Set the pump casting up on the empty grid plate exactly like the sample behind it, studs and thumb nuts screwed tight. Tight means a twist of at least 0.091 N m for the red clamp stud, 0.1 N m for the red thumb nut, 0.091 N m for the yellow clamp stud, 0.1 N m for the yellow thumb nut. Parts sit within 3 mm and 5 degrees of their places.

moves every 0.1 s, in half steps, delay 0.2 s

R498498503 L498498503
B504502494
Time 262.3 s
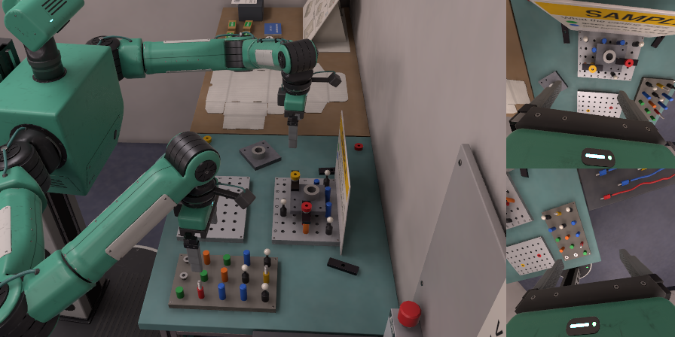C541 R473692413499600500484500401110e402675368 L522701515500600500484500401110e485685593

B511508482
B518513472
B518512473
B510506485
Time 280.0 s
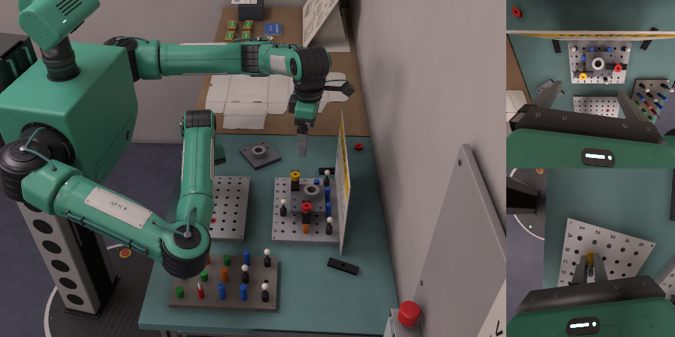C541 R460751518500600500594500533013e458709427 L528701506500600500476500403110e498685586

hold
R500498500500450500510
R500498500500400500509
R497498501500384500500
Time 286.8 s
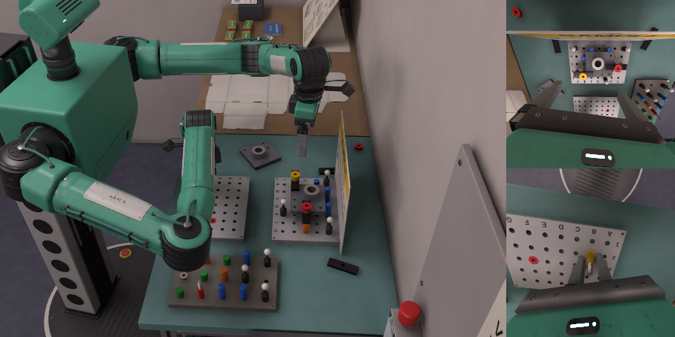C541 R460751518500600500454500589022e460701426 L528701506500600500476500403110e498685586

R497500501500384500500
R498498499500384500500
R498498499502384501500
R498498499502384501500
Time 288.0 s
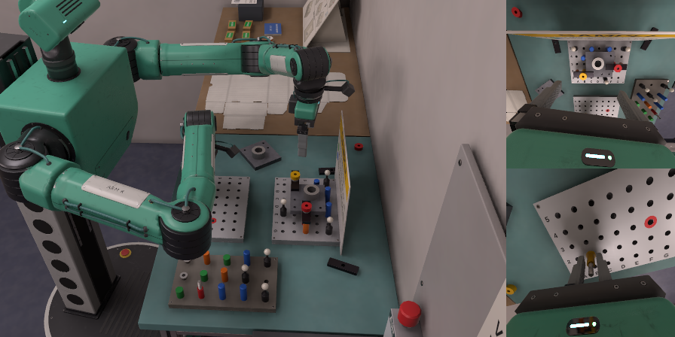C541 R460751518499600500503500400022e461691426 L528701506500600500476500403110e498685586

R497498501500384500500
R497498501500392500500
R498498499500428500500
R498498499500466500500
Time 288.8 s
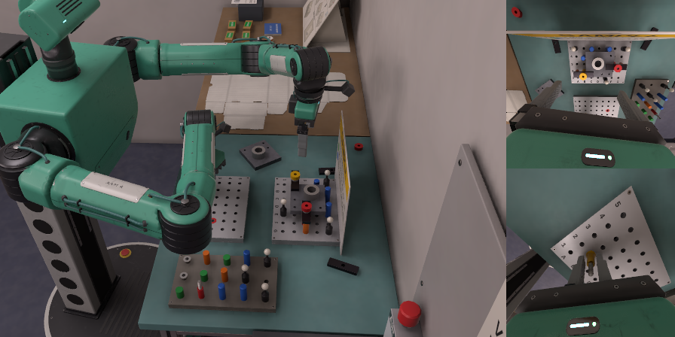C541 R460751518499600500586501450018e461688426 L528701506500600500476500403110e498685586

R497498501500614500500
R497498501500616500500
R497498501500616500500
R497498501500616500500
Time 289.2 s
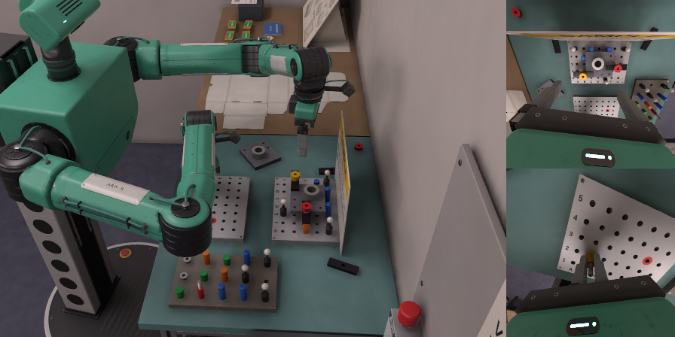C541 R460751518499600500524500403013e461690426 L528701506500600500476500403110e498685586

R496498502500616500500
R496498502500616500500
R496498502500616500500
R496498502500616500500
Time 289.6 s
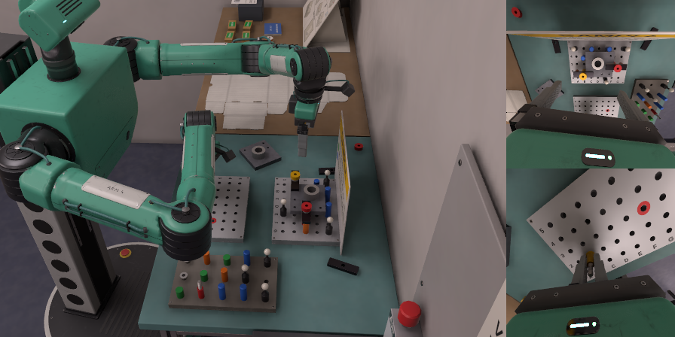C541 R460751518500600500439500420013e461693425 L528701506500600501476500403110e498685586

R496498502500616500500
R496498502500616500500
R496498502500616500500
R496498502500616500500
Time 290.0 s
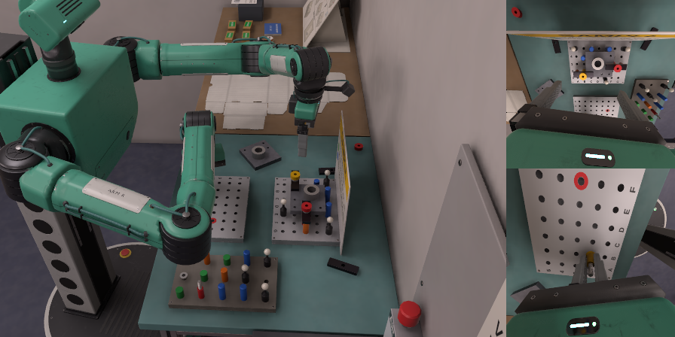C541 R460751518500600500400500498013e460696425 L528701506500600500476500403110e498685586

R496498502500616500500
R498498503500616500500
R498498503500616500500
R498498503500616500500
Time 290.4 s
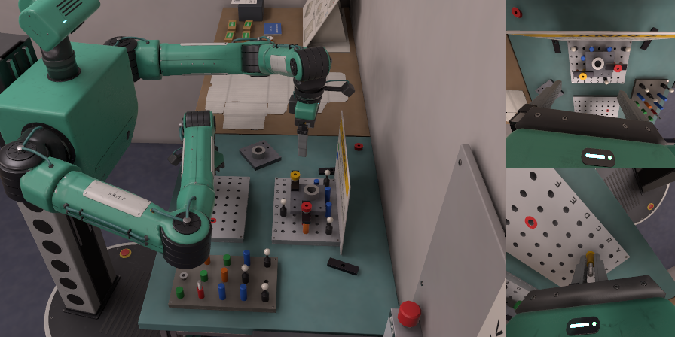C541 R460751518500600500436500577013e460700426 L528701506500600501476500403110e498685586

R496498502500616500500
R497498501500616500500
R497498501500616500500
R497498501500616500500
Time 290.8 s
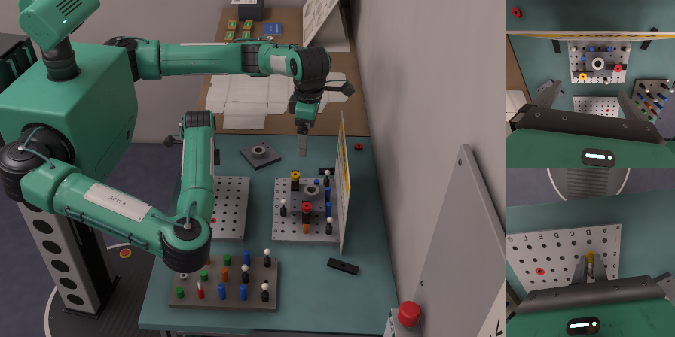C541 R460751518500600500520500598013e459704426 L528701506500600500476500403110e498685586

R497498501500616500500
R497498501500610500500
R497498501500576500500
R497498501500538500500
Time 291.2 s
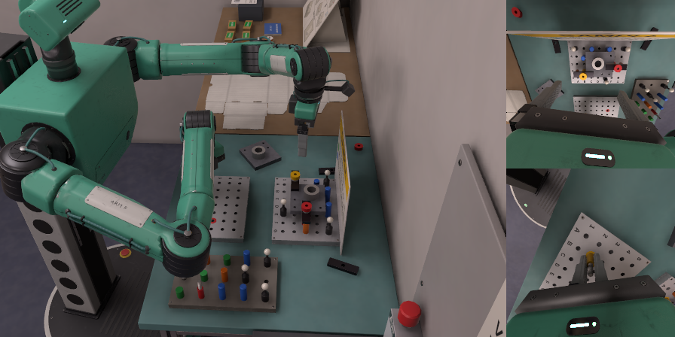C541 R460751518500600500588500547013e458709427 L528701506500600500476500403110e498685586

R497498501500514500500
hold
hold
R497498501500450500510
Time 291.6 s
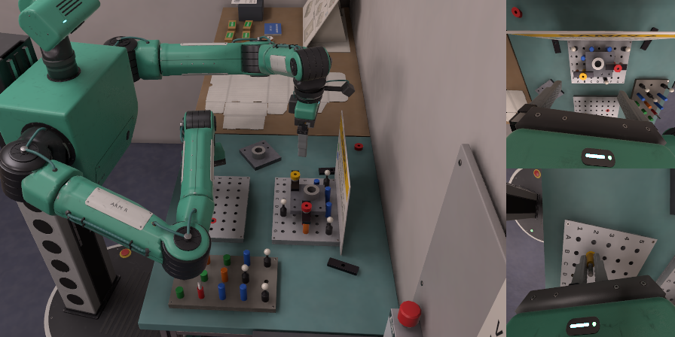C541 R460751518500600500595500531013e458710427 L528701506500600500476500403110e498685586

R497498501500400500509
R497498501500386500500
R497500501500384500500
R498498499500384500500
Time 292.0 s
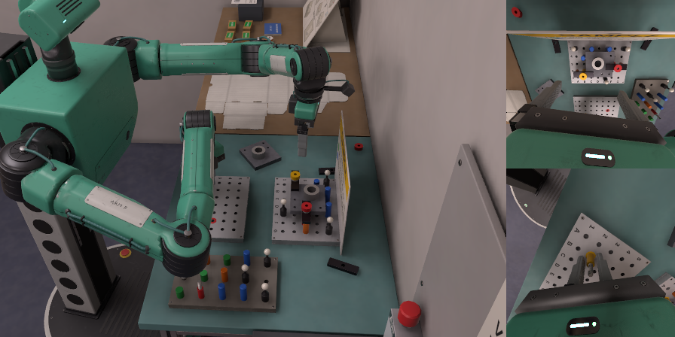C541 R460751518500600500561500579022e459707427 L528701506500600500476500403110e498685586

R498498499502384501500
R498498499500384500500
R498498499500384500500e503474495
R497498501500384500500
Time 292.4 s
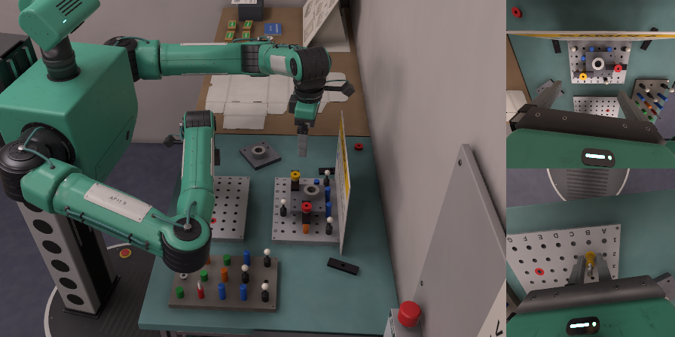C541 R460751518500600500476500597022e460702426 L528701506500600500476500403110e498685586

R500498500500384500500
R500498500500384500500
R497498501502384501500
R497500501502384501500
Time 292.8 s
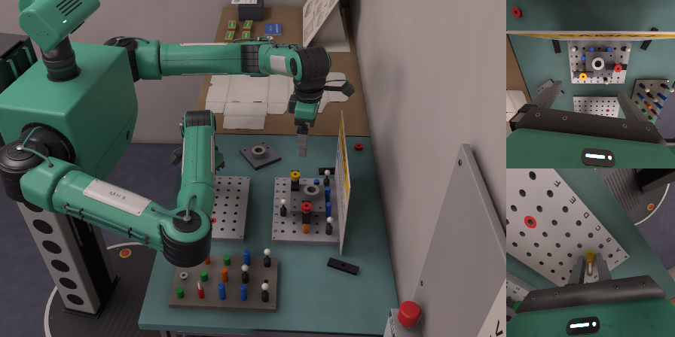C541 R460751518500600500409500542022e460697426 L528701506500600500476500403110e498685586

R498500499500384500500
R498498499500384500500
R497498501500384500500
R497498501500384500500
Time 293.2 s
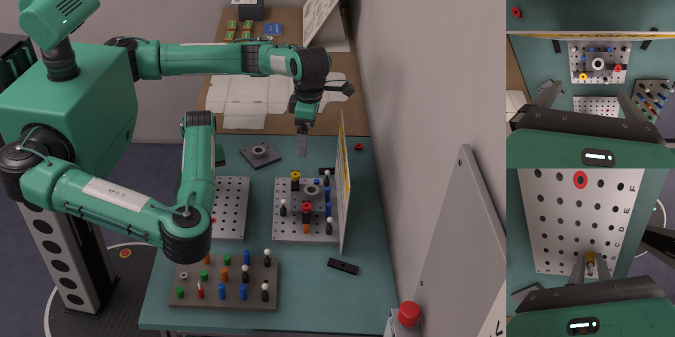C541 R460751518499600500411499455022e461695426 L528701506500600500476500403110e498685586

R498498499500384500500
R498498499500384500500e500480496
R498498499500384500500
R497498501500384500500
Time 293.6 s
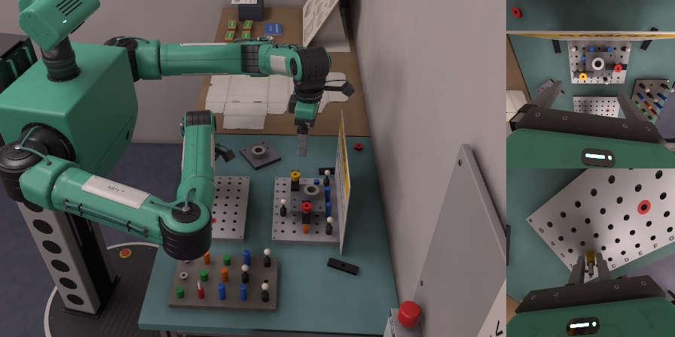C541 R460751518500600500480500402022e461691426 L528701506500600500476500403110e498685586

R497500501500384500500
R500498500500384500500
R500498500500390500500
R497498501500426500500
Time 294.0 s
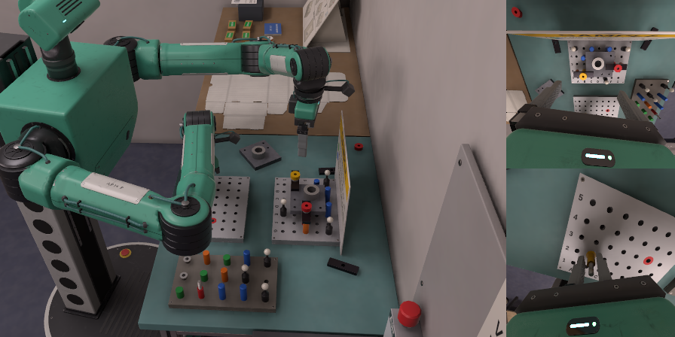C541 R460751518500600500564500423022e461689426 L528701506500600500476500403110e498685586

R497498501500464500500
R498498499500486500500
R498500499500502500478
R497500501500548500500
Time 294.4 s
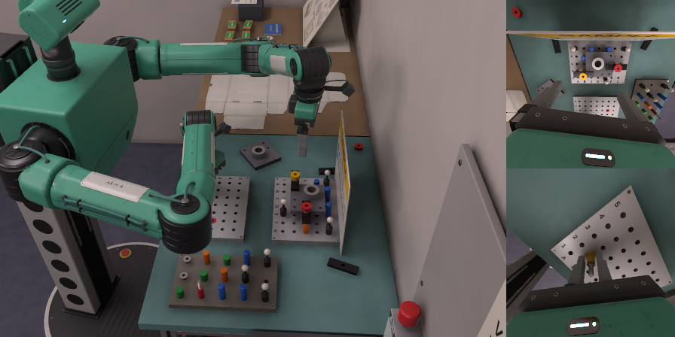C541 R460751518499600500587500452022e461688426 L528701506500600500476500403110e498685586

R497498501500594500500
R497498501500612500500
R497498501500616500500
R497498501500618500500
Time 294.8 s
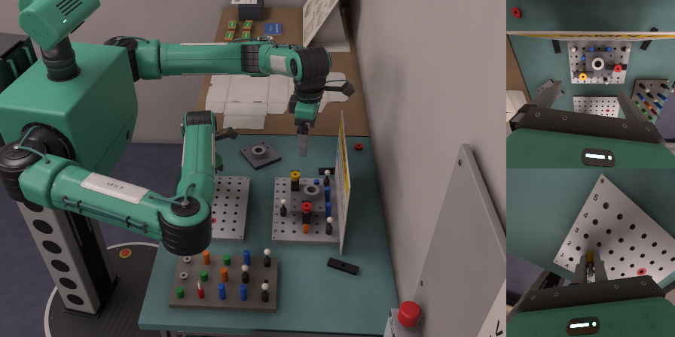C541 R460751518499600500546500411013e461689426 L528702506500600500476500403110e498685586

R497498501500618500500
R497498501500616500500
R497498501500616500500
R496498502500616500500
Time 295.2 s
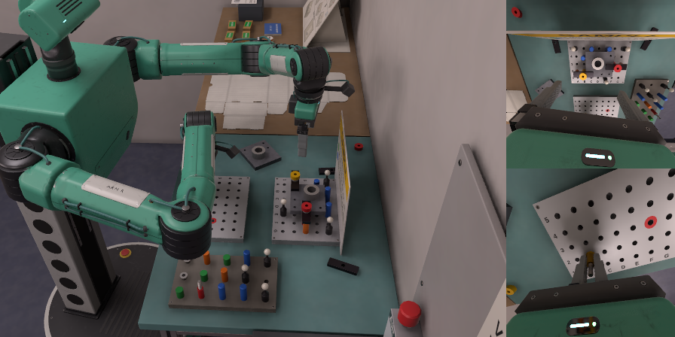C541 R460751518500600500459500409013e461692425 L528701506500600500476500403110e498685586

R496498502500616500500
R496498502500616500500
R496498502500616500500
R496498502500616500500
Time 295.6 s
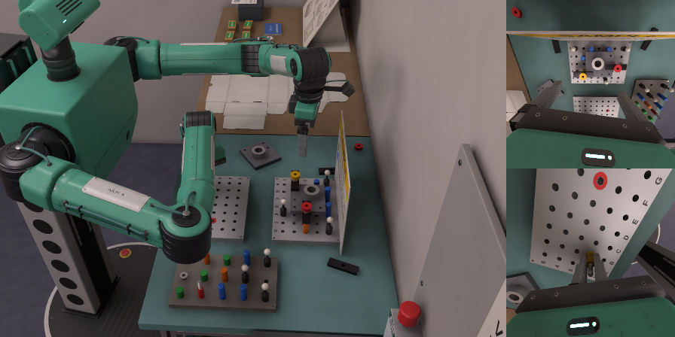C541 R460751518500600500403500475013e460695426 L528701506500600501476500403110e498685586

R497498501500616500500
R497498501500616500500
R497498501500616500500
R497498501500616500500
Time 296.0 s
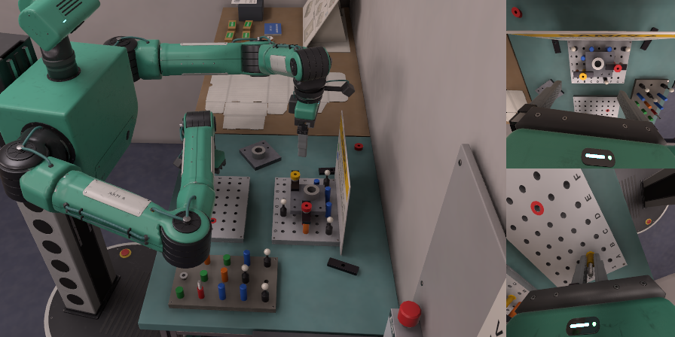C541 R460751518500600500420500560013e460699426 L528701506500600500476500403110e498685586

R497498501500612500500
R497498501500582500500
R497498501500548500500
R497498501500540500500e499500497
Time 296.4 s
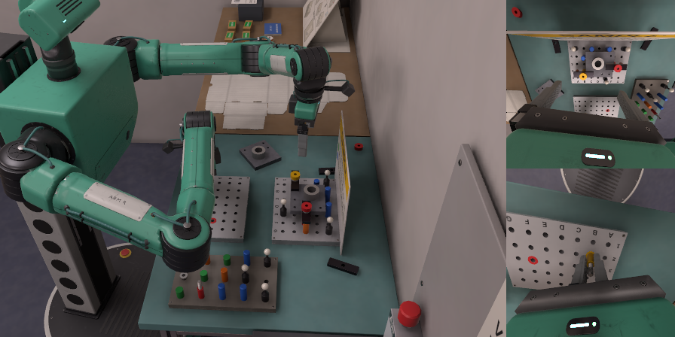C541 R460751518500600500484500599014e459703426 L528701506500600500476500403110e498685586

R497498501500544500500
R498498499500546500500
R498498499500544500500
R498498499500528500500
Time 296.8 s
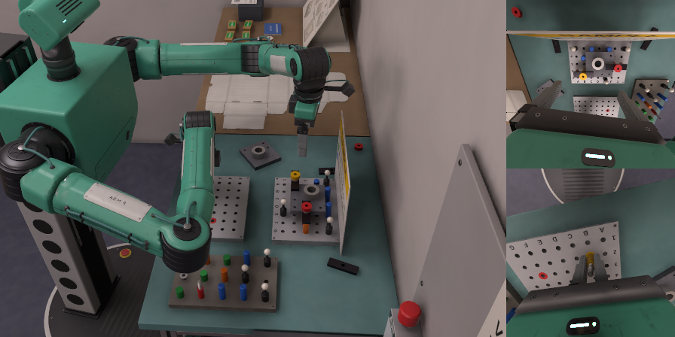C541 R460751518500600500516500599014e459704426 L528701506500600500476500403110e498685586

hold
hold
R498500499498500499510
hold
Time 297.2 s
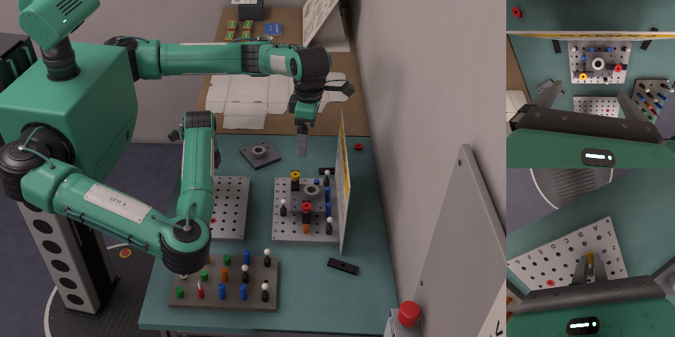C541 R460751518499600500528500596013e459704426 L528701506500600500476500403110e498685586

hold
hold
R497494501
R497478501
R498458499
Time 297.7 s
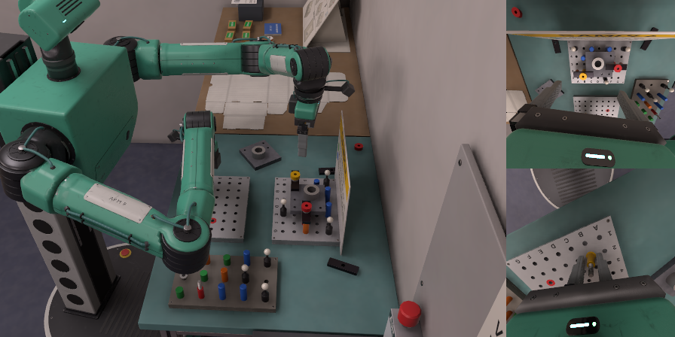C541 R460751518500600499528501596023e459704426 L528701506500600500476500403110e498685586

R498432492500492500500
R498416480500480500500e501420479
R499432443500456500500e480424444
R500460408500432500505e455464405
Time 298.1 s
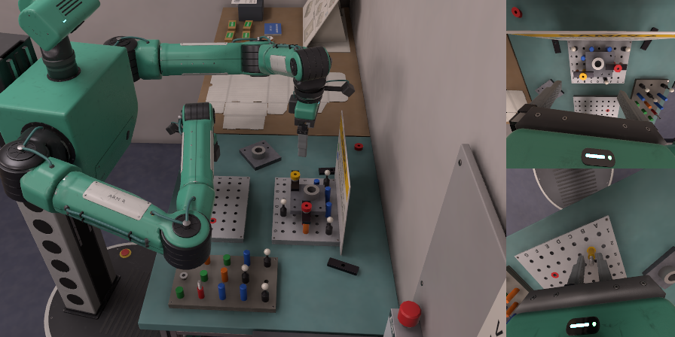C541 R460740517500600500524500597023e460693424 L528701506500600500476500403110e498685586

R499482390502420501500
R501492386500418500500
R503498387498418499500
R502500389498416499500
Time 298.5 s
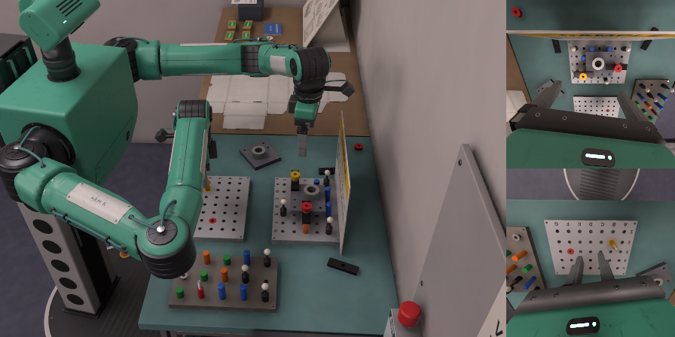C541 R461732496500600500472500596028e448689402 L528701506500600500476500403110e498686586

R502498389499416502500
R500498388499418502500
R503498387498418499500e402498431
R502500389498416499500e403494441
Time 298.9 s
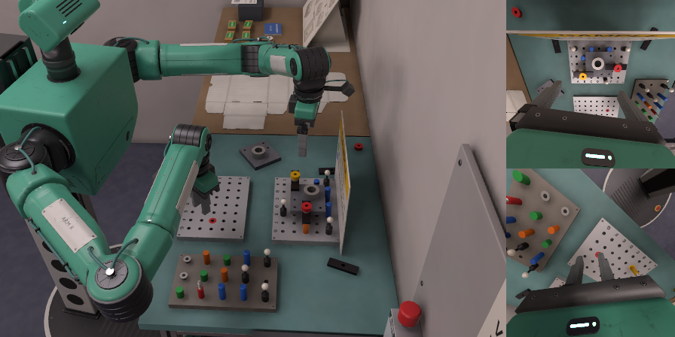C541 R462732471500600501420500561028e427690383 L528701506500600500476500403110e498686586

R501500391498418499500
R503500392500418500500
R502506396499420502500
R502516408498428499500
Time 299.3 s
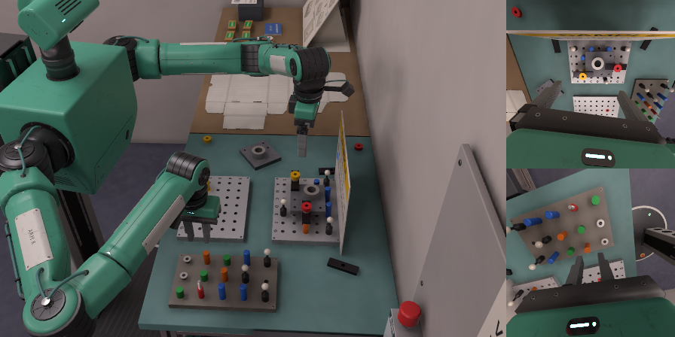C541 R463732446500600501400500502028e405690370 L528701506500600501476500403110e498685586

R502524438498452499500
R500524469497474501500
R499516490
hold
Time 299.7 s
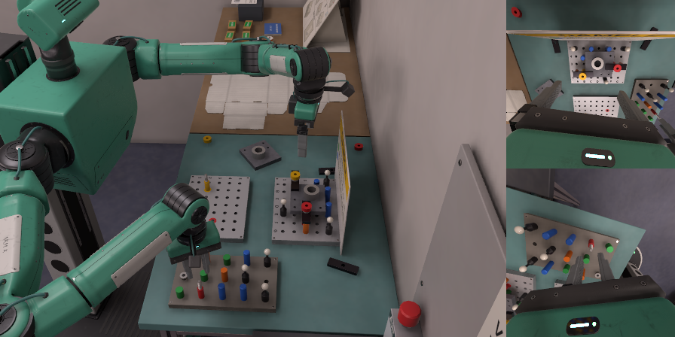C541 R463737428500600501409500458028e394691367 L528701506500600501476501403110e498685586

hold
hold
hold
hold
R500496504
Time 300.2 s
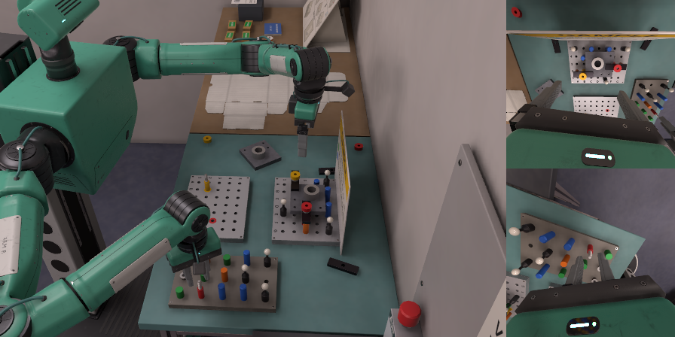C541 R463738427500600500410500456028e393691367 L528701506500600501476500403110e498685586

hold
hold
hold
R498516503
R500534504
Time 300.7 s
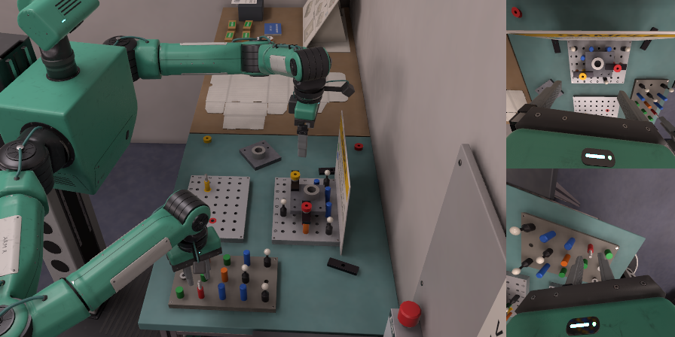C541 R463738427500600500410500456028e394691367 L528701506500600501476500403110e498685586

R498546503
R498550503
R496540502
R499526502
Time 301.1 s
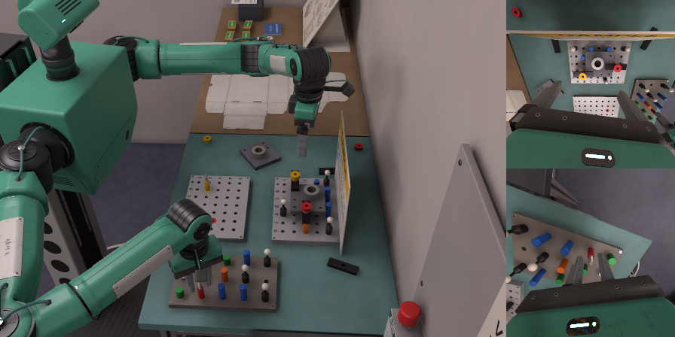C541 R463748428499600500410499456028e393695367 L528701506500600501476500403110e498685586

R499512502
hold
hold
R498498503500498500472
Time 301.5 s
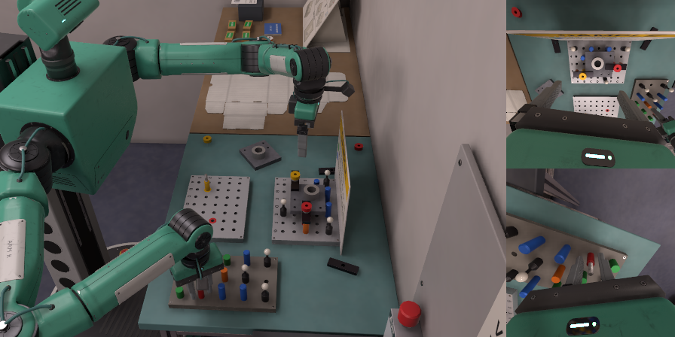C541 R463752428499600500410499456028e393696367 L528701506500600501476500403110e498685586

hold
hold
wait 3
R499480502e504486498
R499462506500498500500e509484501
